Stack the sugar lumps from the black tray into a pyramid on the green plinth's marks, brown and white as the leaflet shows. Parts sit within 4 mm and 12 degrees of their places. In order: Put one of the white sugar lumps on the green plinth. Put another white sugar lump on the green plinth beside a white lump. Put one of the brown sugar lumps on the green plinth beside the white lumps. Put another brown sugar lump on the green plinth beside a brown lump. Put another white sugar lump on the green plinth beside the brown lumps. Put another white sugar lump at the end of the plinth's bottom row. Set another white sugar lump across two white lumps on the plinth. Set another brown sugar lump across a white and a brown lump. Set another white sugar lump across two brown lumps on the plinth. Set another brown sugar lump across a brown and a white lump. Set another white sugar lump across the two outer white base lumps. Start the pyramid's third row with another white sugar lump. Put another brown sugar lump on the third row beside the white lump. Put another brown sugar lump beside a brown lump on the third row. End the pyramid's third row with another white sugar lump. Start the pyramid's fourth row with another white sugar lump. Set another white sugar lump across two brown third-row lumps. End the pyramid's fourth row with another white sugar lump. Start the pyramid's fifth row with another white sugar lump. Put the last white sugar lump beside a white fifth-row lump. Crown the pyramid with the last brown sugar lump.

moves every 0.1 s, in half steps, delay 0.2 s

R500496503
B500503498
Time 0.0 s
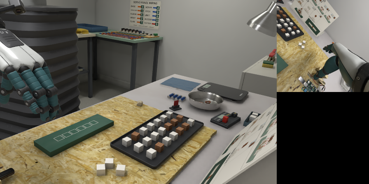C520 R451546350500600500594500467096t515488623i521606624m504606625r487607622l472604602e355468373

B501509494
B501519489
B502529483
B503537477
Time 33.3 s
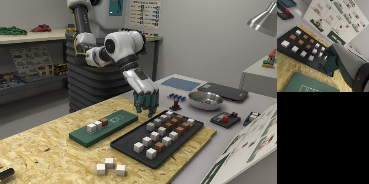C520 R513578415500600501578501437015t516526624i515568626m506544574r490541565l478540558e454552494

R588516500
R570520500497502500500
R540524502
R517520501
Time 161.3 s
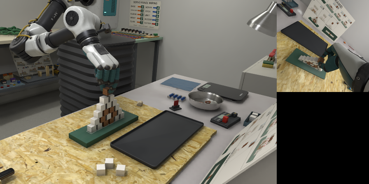C520 R480562419500600500580500439007t515532624i515562625m506545563r490542556l478542551e398544474

hold
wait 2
R500496503t501507498i501492498r500501500
Rt500502499i500497499
Rt500499500i500501500r500499500
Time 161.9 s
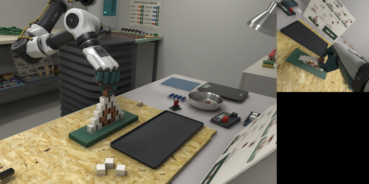C520 R480563419500600500579500439007t515532624i515562625m506545563r490542556l478542551e398545475

Rt500497500i500503500r500499500
R500492503t500495500i500505500
R500488503t500490500i500511500m500498503r500499504l500499501
R502474501t500492500i500509500m500499504l501497503
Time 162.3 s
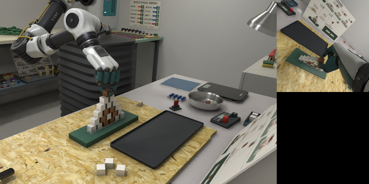C520 R480563419500600500579500439009t515530624i515563625m506545563r490542556l478542551e398545475

R500460497i500506500m500499506r500499507l500499504
R489446473m500500506l500499503
R476444444m500500506r500500504l500500502
R466454418498500499500m500500505l500500502
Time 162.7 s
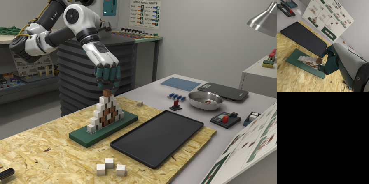C520 R480559419500600500579500439022t515521624i515573625m506544567r491541560l479539554e398542473

R464468411r500500502
R464478414l500500502
R470484426
R474488443l501499503
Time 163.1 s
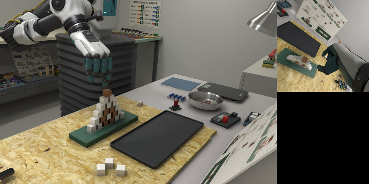C520 R474551405500600500579500439023t515521624i515573625m506544573r491540565l478540557e395531465

R480490455
R485490467l501500501
R491492480
R495494491
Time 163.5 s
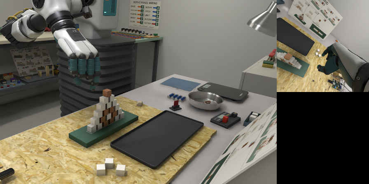C520 R468549391501600500579500439023t515521624i515573625m506544574r491540566l479539559e398528462

hold
hold
hold
hold
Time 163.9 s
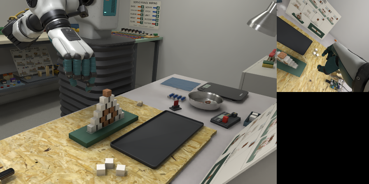C520 R467548388500600500579500439023t515521624i515573625m506544574r491540566l479539559e400528461

hold
hold
hold
hold
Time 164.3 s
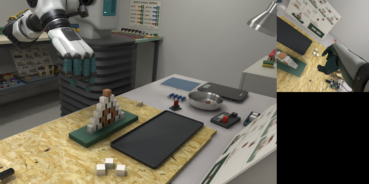C520 R467548388500600500579500439023t515521624i515573625m506544574r491540566l479539559e400528461

hold
hold
hold
hold
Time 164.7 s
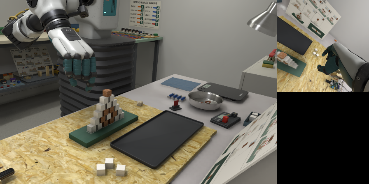C520 R467548388500600500579500439023t515521624i515573625m506544574r491540566l479539559e400528461

done
